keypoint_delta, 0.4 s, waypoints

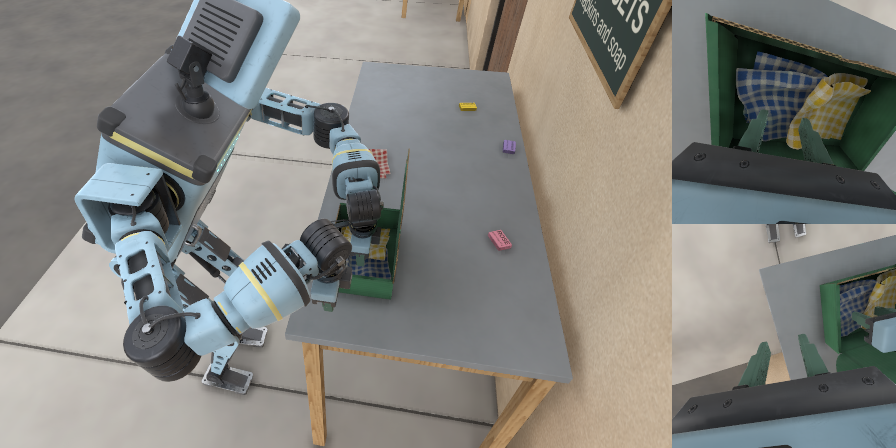R -13 785 558, 3 98 18, 17 -18 97, 40. L 66 899 775, 3 99 17, 17 -17 97, 44. Base. Camera 973, 0 71 70, 100 0 0

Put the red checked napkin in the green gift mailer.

R500500500 L496461508498505488498498488 B500500500
